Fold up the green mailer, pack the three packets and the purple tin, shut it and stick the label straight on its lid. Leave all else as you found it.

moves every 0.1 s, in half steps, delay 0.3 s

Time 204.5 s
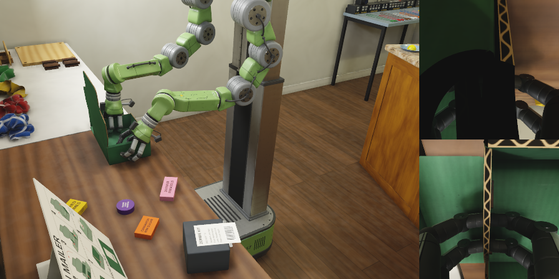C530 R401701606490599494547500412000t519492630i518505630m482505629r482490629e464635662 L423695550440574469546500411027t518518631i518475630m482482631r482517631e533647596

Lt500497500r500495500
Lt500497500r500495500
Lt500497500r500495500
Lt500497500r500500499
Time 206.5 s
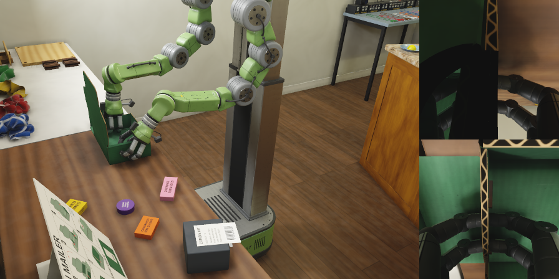C530 R401701606490599494547500412000t519492630i518505630m482505629r482490629e464635662 L424696549440574469546500411005t518506628i518485627m482486629r482506629e533647596

Ri500481487m500478481 L502538503
L502542503
L502546503
L504550502
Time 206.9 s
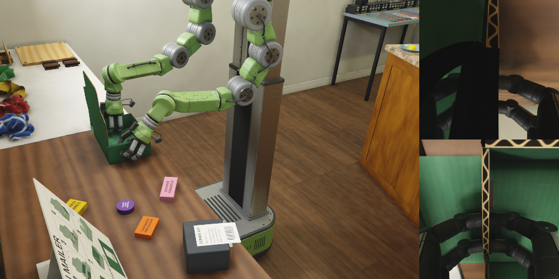C530 R401701606490599494547500412000t519492630i518505630m482505629r482490629e464635662 L423696549439573470545501411005t518507627i518486626m482486628r482507628e533647596

L504552502
hold
L504554502
hold
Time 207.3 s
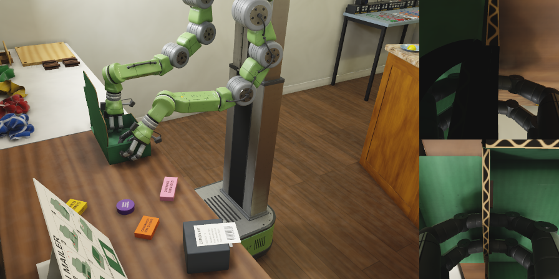C530 R402701607490599494547500412000t519492630i518505630m482505629r482490629e464635661 L423696549439573470545501411005t518507627i518486626m482486628r482507628e532647596

hold
Lt500493497i500509497m500514493r500484491
L502554503t500495498i500506498m500511495r500487493
Lt500497499i500504499m500509496r500490495
L502552503t500498499i500502500m500507497r500491496
Lt500499500i500501501m500506498r500492497
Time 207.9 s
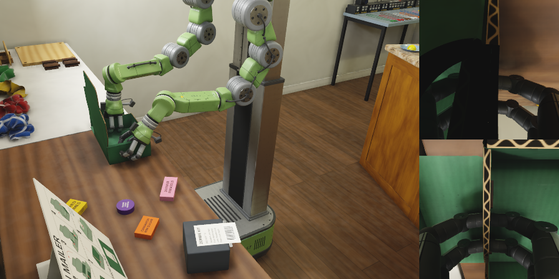C530 R402701607490599494547500412000t519492630i518505630m482505629r482490629e464635662 L423696549439574470545501411005t518507627i518486626m482486628r482507628e532647596

Li500500501m500505499r500493497
Lt500499500i500499501m500504499r500494497
Lm500503499
Lt501500500r500495498
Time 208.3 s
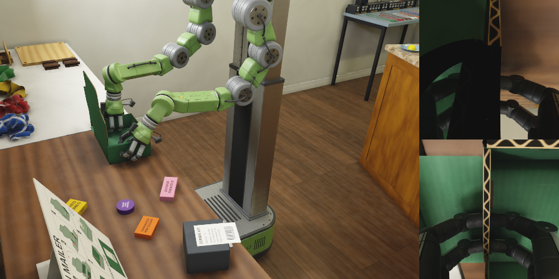C530 R402701607490599494547500412000t519492630i518505630m482505629r482490629e464635662 L423697550441575471545501411006t518508627i518485627m482486628r482507629e532647595

Lt500499500m500501500r500498500
L500546503t499500500m500499500r500501500
Lt500501500i500499500
Lt500502500i500498500m500498500r500502500
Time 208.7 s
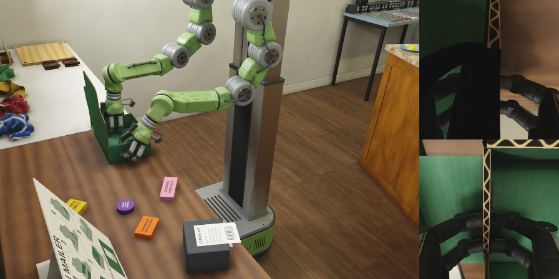C530 R402701607489599494547500412000t519492630i518505630m482505629r482490629e464635662 L423697550441576472545501410007t518508628i518485627m482486628r482508629e531647595

hold
Li500499500
Li500502500m500501500
Lt500500502i500499503m500500502r500502501
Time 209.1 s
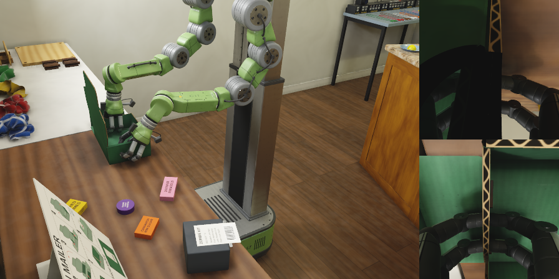C530 R402701607489599494547500412000t519492630i518505630m482505629r482490629e464635662 L423698550442577473544501410011t518510628i518483627m482484628r482510629e531647595

Lt500502502i500502503m500502502
Li500502502m500503502
Li500504501m500504501r500501501
Ri501482488r501524482 Li500505501m500504501
Li500505500m500499500
Li500505500m500499500
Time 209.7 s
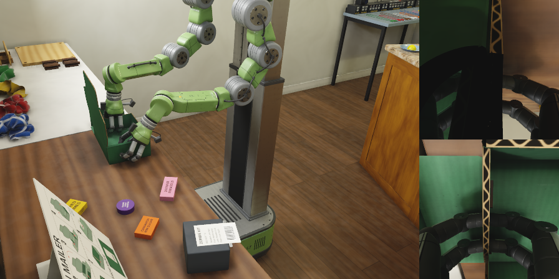C530 R402701607489599494547500412000t519492630i518505630m482505628r482490629e464635662 L423698550442577474543502410011t518512630i518485630m482486630r482512630e531647595

Lt501495498i500508495m500509495r500492496
Lt501489494i500516489m500518490r500483490
Lt500486491i500522483m500523484r500478485
L503542498
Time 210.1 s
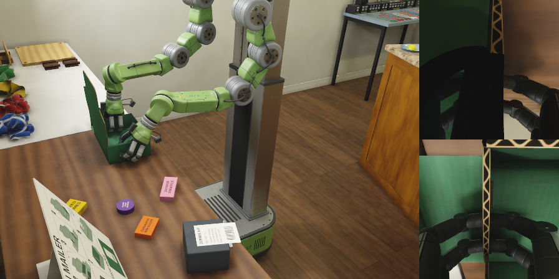C530 R402701607489599494547500412000t519492630i518505630m482505629r482490629e464635662 L423698550442577474543502410008t518512630i518488631m482486631r482512630e531647595

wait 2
L502542499t500494496i500512493m500512494r500489494
L503540500t501500500i500501500m500501500r500499500
L501530502t500501500i500499500m500499500r500501500
L501520502t500502500i500499500m500498500r500502500
L500512500t500502499i500498499m500498499r500502499
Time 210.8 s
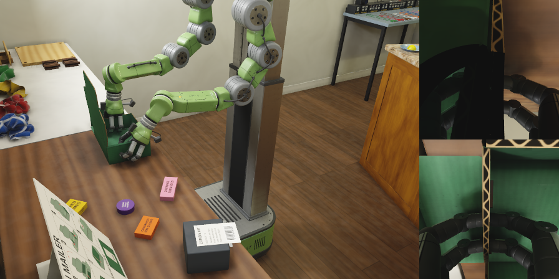C530 R402701607489599494547500412000t519492630i518505630m482505629r482490629e464635662 L423698550442577474543502410005t518510629i518489631m482489630r482510630e531647595

L500506500t500503499i500498499m500498499r500502499
L501500502t500507500i500492499m500493500r500508500
L500498503t500507501i500492499
L500496503i500495500m500496501r500506501
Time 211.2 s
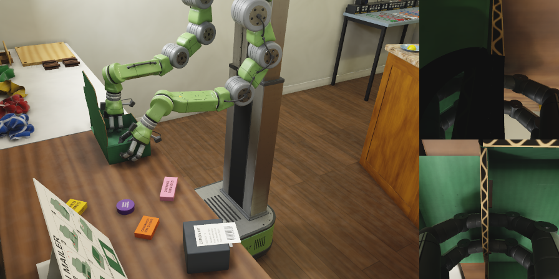C530 R401701606489599494547500412000t519492630i518505630m482505628r482490629e464635662 L423697550441576473544501410011t518513629i518486631m482486630r482512629e532647596

L501494502t500502501
L501496502
Li500501500
L500500500i500501500
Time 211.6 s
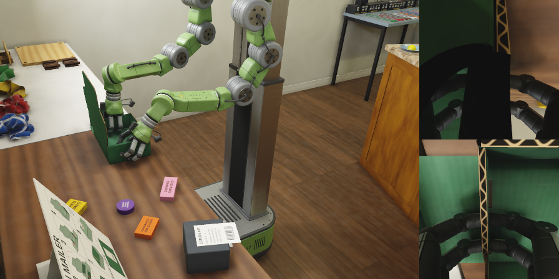C530 R401701606489599494547500412000t519492630i518505630m482505628r482490629e464635662 L423696550440574470545501411024t518520630i518479630m482480631r482519630e533647596

hold
L500498500499498498500t500503500i500499500m500497500r500503500
L498486501505498489500t500504500i500497500m500496500r500504500
L497474502510500480500i500497500
L496480501508500484500i500498500
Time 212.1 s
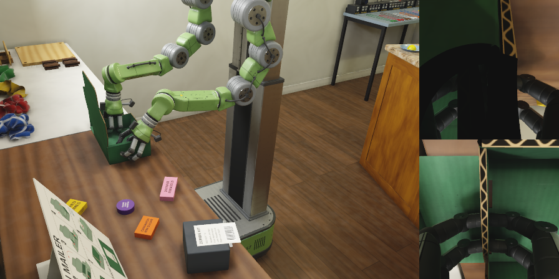C530 R401701606489599494547500412000t519492630i518505630m482505628r482490629e464635662 L423695550440574470545500411025t518520630i518479631m482480631r482520630e533647596

L497490500i500499500
hold
L503498500
Li500501499
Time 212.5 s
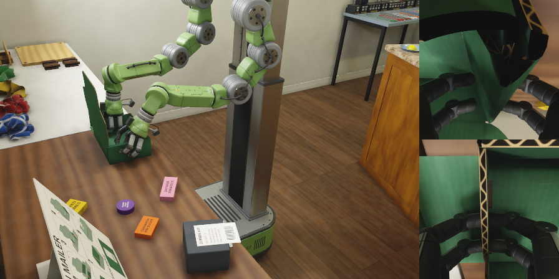C530 R401701606489599494547500412000t519492630i518505630m482505628r482490629e465635662 L423692551448581473546500411033t518524630i518475631m482476631r482523630e528645594

L502504499498500501500t500497500i500500499m500503500r500498500
L503516498494500512500t500497499i500505498m500504498r500496499
L506528495488500521500t500494497i500511496m500510495r500490496
Rt499512492i501482488m501478481r501524482 L506530495492500516500t500491496i500517493m500514493r500486493
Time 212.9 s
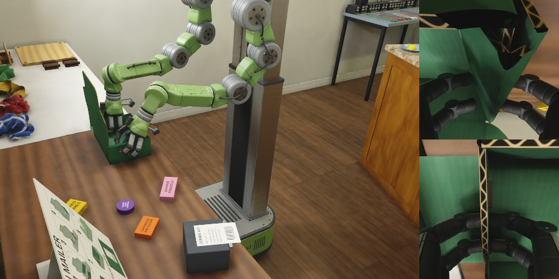C530 R401701606489599494547500412000t519492630i518505630m482505628r482490629e464635662 L423692551448581473546500411033t518524630i518474631m482476631r482524630e528645594

Ri501482488m501478480r501524482 L503522498
Ri501482488m501478480r501524482 L504520499t500504503i500496504m500493504r500507504
Ri501482488m501478480r501524481 L504522499i500489507m500488506r500511507
Ri501482488m501478480r501524481 Li500488507m500488506r500511506
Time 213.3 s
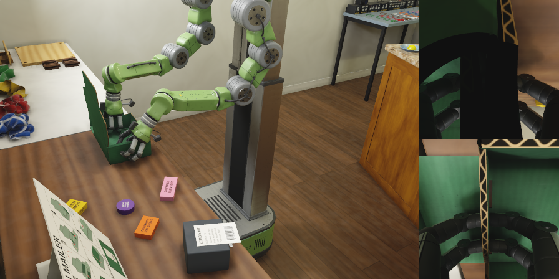C530 R401701606489599494547500412000t518492630i518505630m482505628r482490629e464635662 L423696550440574469546500411013t518515627i518486626m482487626r482512625e533647596

Ri501482489m501478481r501524482 Li500496502m500496502r500504502
Ri501482489m501478481r501524482 Li500500499m500501500r500501500
Ri501482488m501478480r501524481 Li500502498m500502499r500499499
Ri501482488m501478480r501524481 Lt500495500i500504499m500504499r500496499
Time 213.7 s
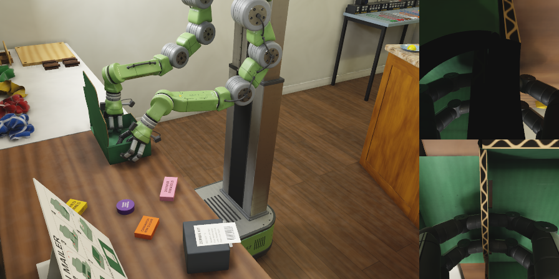C530 R401702606490599494547500412000t518492630i518505630m482505628r482490629e464635662 L423697550441575469546500411027t518521631i518477632m482477632r482521631e532647596

Ri501482488m501478480r501524481 Li500505500m500506500r500495500
Ri501482488m501478481r501524482 Li500505500m500505500r500495500
Lt500498500i500505500m500505500r500495500
Lt500498500i500505500m500506500r500495500
Lt500497500i500505500r500495500
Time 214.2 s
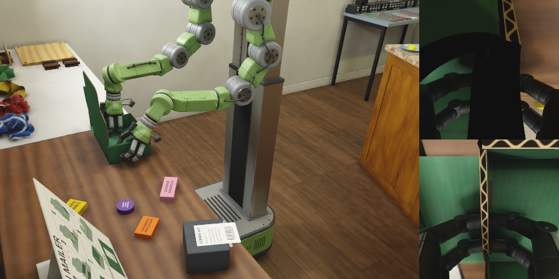C530 R401702606490599494547500412000t518492630i518505630m482505628r482490629e464635662 L423697550442575470546500411019t518517631i518482631m482482631r482518631e532647596

Lt500497500i500505500m500506500r500495500
Lt500496500i500505500m500501500r500495500
Lt500496500i500501500m500500499r500499500
Lt500496500i500500499
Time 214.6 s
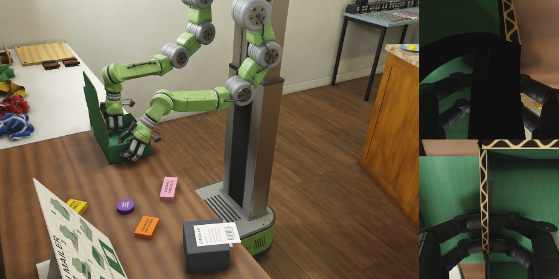C530 R401702606489599494547500412000t518492630i518505630m482505628r482490629e464635662 L423697550442575470546500411010t518514631i518487631m482488631r482512631e532647596

Lt500500499i500505498m500505498r500496498
Lt500497497i500510495m500510495r500491495
Lt500494495i500514492m500514492r500487492
Lt500493495r500487492
hold
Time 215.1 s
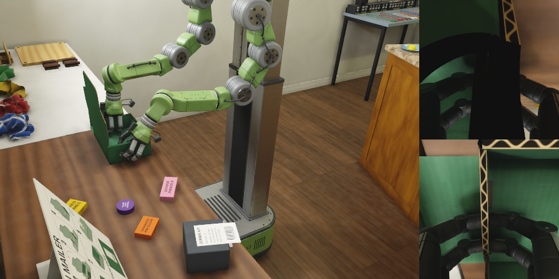C530 R401702606490599494547500412000t518492630i518505630m482505628r482490629e464635662 L423697550442575470546500411006t518511631i518489631m482489631r482510631e532647596

hold
Li500513492
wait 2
L503522500t500495496i500511493m500511494r500488493
L503528500t500496497i500510494m500510495r500489494
L503532500r500490495
L503536500i500509495m500509495
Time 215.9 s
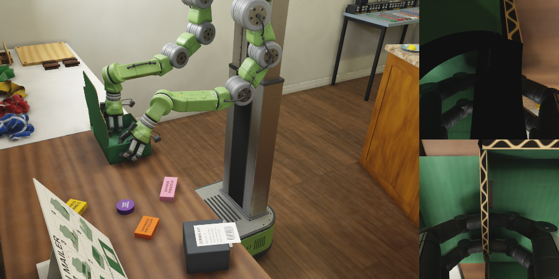C530 R401702606490599494547500412000t518492630i518505630m482505628r482490629e464635662 L423697550442575470546500411004t518510630i518490631m482490630r482510630e532647596

L504538499r500491495
L504540499t500497499i500506497m500507497r500493497
Lt500499499i500502499m500502499r500497499
L503540500t500501500i500499500m500499500r500500501
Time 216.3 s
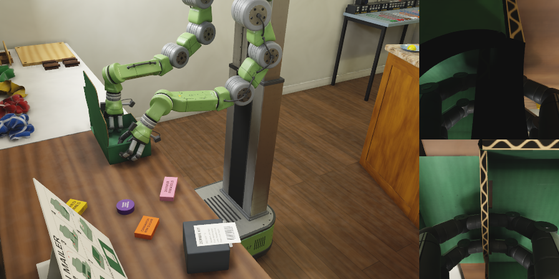C530 R401702606489599494547500412000t518492630i518505630m482505628r482490629e464635662 L423697550442576470546501411005t518511630i518490630m482490630r482510630e531647595

L504542499495500506500t500501500r500501500
Lt500502500i500498500m500498500r500502500
L504542499t500502500i500498500m500498500r500502500
L503542498t500506500i500494500m500494500r500506500
L503542498t500506500i500493500m500493500r500508499
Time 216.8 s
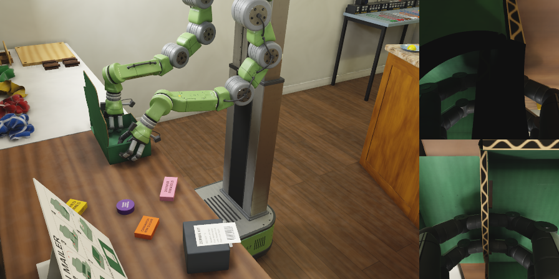C530 R401702607489599494547500412000t518492630i518505630m482505628r482490629e464635662 L423697550442576470546500411008t518512630i518489631m482488631r482512631e531647595

Lt500504500m500495500r500505499
Lr500502500
hold
L503538498t500501500i500499500m500499500r500501500
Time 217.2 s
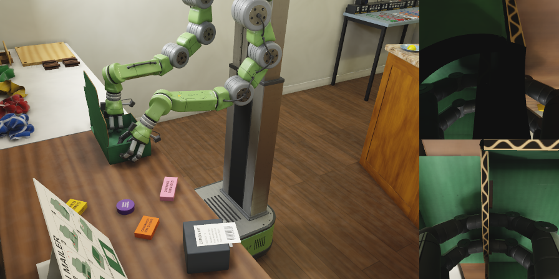C530 R401702607489599494547500412000t518492630i518505630m482505628r482490629e464635662 L423698551443577471545500411020t518519630i518483631m482482631r482518630e530647595

L502530499
L502520499m500499500
L502510499
L502502499
L500496500
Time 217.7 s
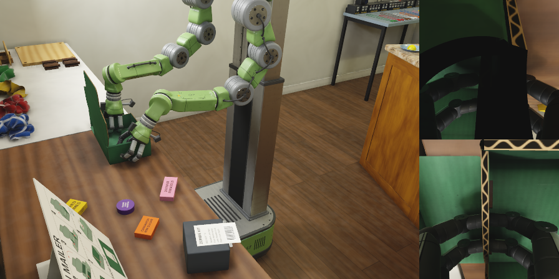C530 R401702607490599494547500412000t518492630i518505630m482505628r482490629e464635662 L423697551443577471545500411023t518520630i518480631m482480631r482520630e531647595

L500490500
hold
L501496502
hold
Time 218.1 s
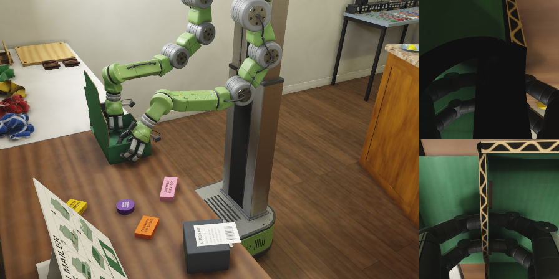C530 R401702606490599494547500412000t518492630i518505630m482505628r482490629e464635662 L423696550441575470546500411024t518520630i518480631m482480631r482520630e532647596

hold
R501500502t501509495i500486492m500482486r500519487 L500492500504500495500t500503501i500497500m500497500r500502501
R501498502t500503499i500495498m500493496r500507497 L500486497506500488500t500504501i500496500m500496500r500504501
R501498502t500499500i500499500m500500501r500500501 L500482497508500487500t500503500r500503500
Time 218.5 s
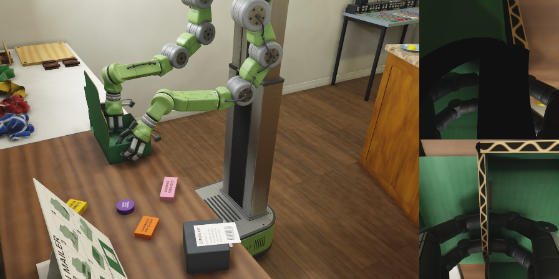C530 R401702606490599494547500412000t518492630i518505630m482505628r482490629e464635662 L423696550440574469546500411024t518520630i518480631m482480631r482520630e533647596

R501498502t500499499i500501499m500501500r500499500 L503480500508500484500
Rt500499499i500501499m500502500r500498500 L512468506511500477500t500505500i500495500m500495500r500505500
R504498502502500499500t500498499i500502499m500502499r500498499 L524460512515500472500r500505500
R508490504506502488500t500495500i500507500m500507500r500494500 L529456516517500468500t500503500
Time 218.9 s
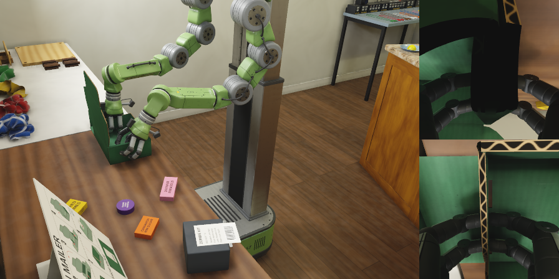C530 R401701606490599494547500412000t518490631i518506631m482506629r482490630e465635662 L423692550447581473546500411031t518524631i518477631m482476631r482523631e529645594

R512480503510504480500t500488501i500515500m500513501r500489500 L527456517517500466500i500499500m500499500r500501500
R510474503507502485500i500515501m500514502r500489501 L518464522517500466500t500505501i500494501m500495501r500505501
R504468502t500501500i500503500m500503501r500500501 L505472528518500467500m500495501r500505501
R501448502t501499500i500503500m500504501r500498501e496488498 L490486541518500467500
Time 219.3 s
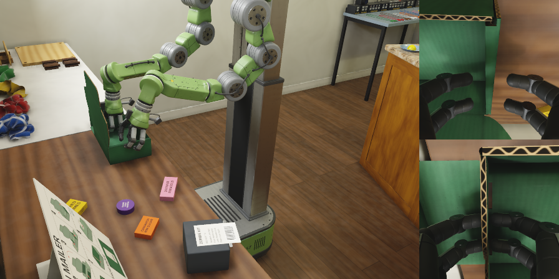C530 R403700607495600498546500411009t518486630i518511630m482511629r482486630e463634661 L428685553464591481546500411039t518528631i518473631m482472631r482528631e524641592

R498424504t501499500i500501500m500502500r500499500 L479500552515500467500
R491426521498500497500t500492500i500508500m500508500r500492500 L474520553513500471500
R479440542493500493500t500491501i500508500m500509500r500492500 L474542546512500479500e439488494
R467464561486500491500m500507500e489488513 L482564533509500489500e462512498
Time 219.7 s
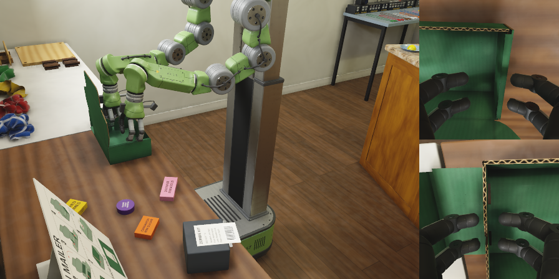C530 R403690607499600499546500411024t518480631i518520631m482520631r482480631e461630659 L429681560487599493546500411049t518533632i518467632m482468632r482532632e512633589

R459486574483500490500t500497500e484500536 L492582520e487512499
R456502579480500490500t500500499 L502602513t500498501
R457508570481500491500i500501500 L495566506501502504500
R477536544488500494500 L499546506
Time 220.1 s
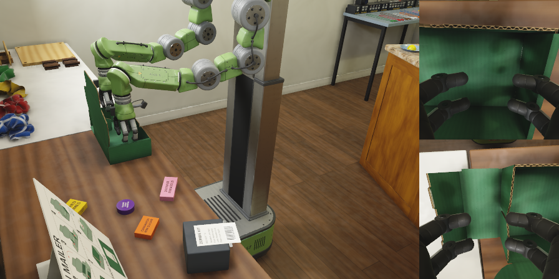C530 R397680619505599490545489412042t519471632i518528631m482529631r482471631e459627665 L425694570502600500546499411050t518533632i518467632m482468632r482533632e498630588

R495558514495500496500t500504500i500497500m500497500r500503500 L502530503
R503558498t500510500i500491500m500492500r500509500 L507528503
R503546490t500501499i500498499m500498499r500503499 Lm500498502
R502532489t500505498i500491496m500490496r500510496 Li500498502m500497502r500500502
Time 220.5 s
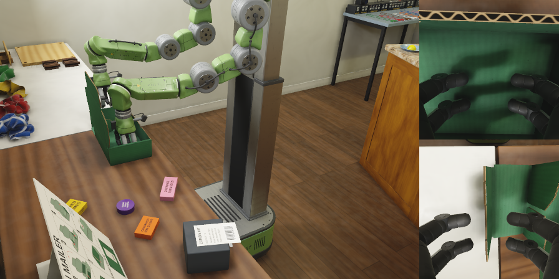C530 R391687629511597480545477413040t518472631i518528631m482528631r482472631e456629670 L423702571500600499546500411049t518533631i518468630m482469630r482533631e497632588

R501524492t500501500i500496500m500496500r500504500 Lt500499502i500498503m500497503
R501512494r500504501 Lm500496503r500500503
Rt500502501i500498502m500498502
Rt500503501 Lt500499502i500498503
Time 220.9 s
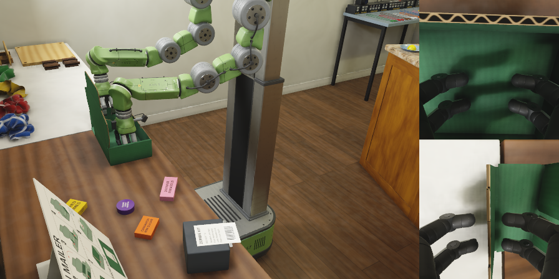C530 R392694627511597480545477413025t518479630i518520629m482520629r482481629e456632670 L423702571499600500545500411049t519533631i518468630m482469630r482533630e497632588

Rt500503499i500494498m500494498r500506498 Lt500499503i500497504m500495503
Rt500508495i500486493m500487493r500514493 Lr500501503
Rt500504500i500496501m500496501r500504501 Lm500495504
Rt500502502i500498503m500498503r500502503 Lr500501503
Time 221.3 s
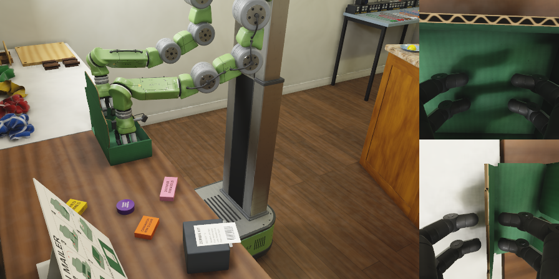C530 R392695627510597480545478413020t518481631i518517630m482517630r482483630e456632670 L423702571499600499545500411049t519533631i518468631m482469631r482533631e497632588

Rt500501503i500499504m500499504r500501504 Li500497504m500494503
Rt500503501i500496501m500496501r500504501
Rt500505500i500495500m500495500r500505500
Rt500506500i500495500m500495500r500505500 Li500496504m500493503
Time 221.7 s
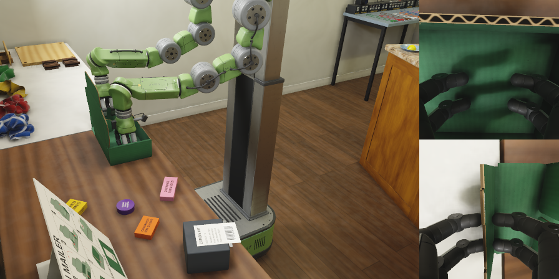C530 R392695627510597480545478413009t518486631i518511631m482511631r482489631e456632670 L423702571499600500545500411049t519533632i518468632m482469632r482533632e497632588

Rt500505500i500500499m500498500r500500499
Rt500502500m500500499 Li500496503r500502502
Rt500505496i500489493m500489493r500512493 Li500495503m500492502
Rt500510492i500480487m500481487r500520487
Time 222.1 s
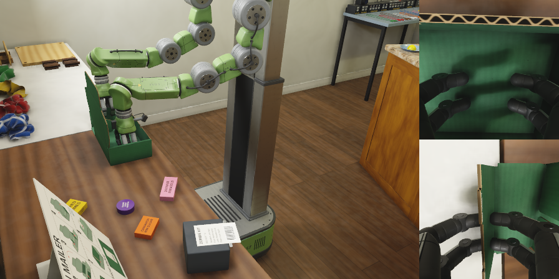C530 R392695627510597480545478413001t519492631i518508632m482508632r482491632e456632670 L423702571499600500546500411049t519533632i518468632m482468632r482532632e497632588

Rt500514489i500475482m500476481r500524482
R499492498508500504500 Li500495503r500503502
R500482497515500507500r500523483
R501474494519500509500
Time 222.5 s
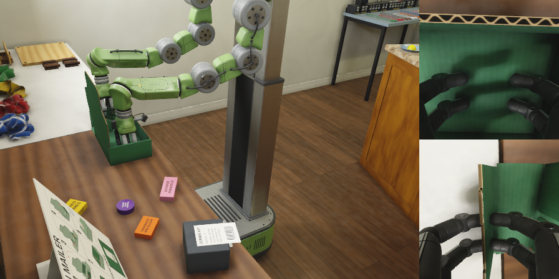C530 R393695627510597480544477413000t519493630i518508630m482507631r482493630e456632670 L423702571499600500546500411049t519532632i518467632m482467632r482532632e497632588

R501470492521498512500t500512490 Lt499501501i500495503r500504502
R503468488524498512500m500476481
R506466484527500513500 Lm500494503
R509462479529500516500
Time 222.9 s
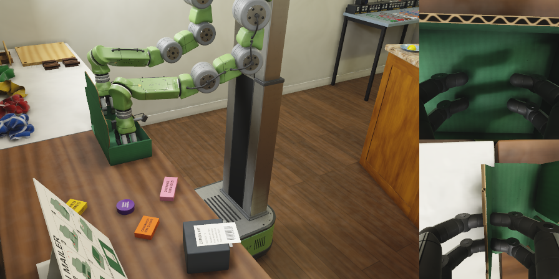C530 R393690625504600491545490411000t519494630i518508631m482507631r482493630e458631667 L423702570499600500546500411049t518532632i518467632m482466632r482532632e497632588

R513460471532498517500 Lt500502502r500505503
R516462464531498515500
R518466463524498512500
R511478475513498508500 Lm500494503
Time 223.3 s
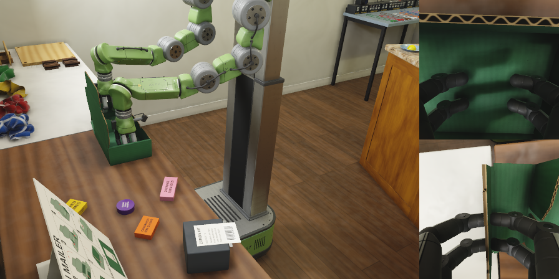C530 R396683621494599512545513411000t519494630i518508631m482507631r482493631e459627661 L423702571499600500545500411049t518532632i518467632m482466632r482532632e497632588

Lt501502502i500494504
hold
Lr500506503
R498498501t500509493i500481487m500481486r500518488
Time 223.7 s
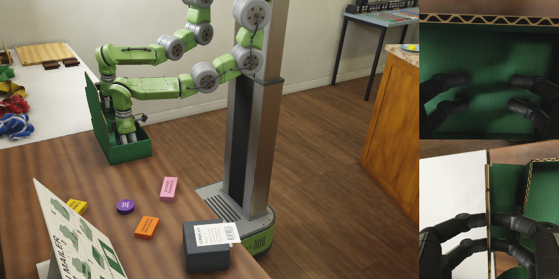C530 R398679616488597523544525414000t519494629i518507631m482507631r482493631e460624656 L423702571499600500545500411049t518532632i518467632m482467632r482532632e497632588

R494500509499498498500t500503498i500493497m500493496r500507497 Lt500502501i500493504m500494503
R488504518495498496500t500499500i500500501m500501500r500500501
R486504525489500495500t500499500i500501500r500499500
R486502522485500493500t500498499i500502499m500502499r500498499
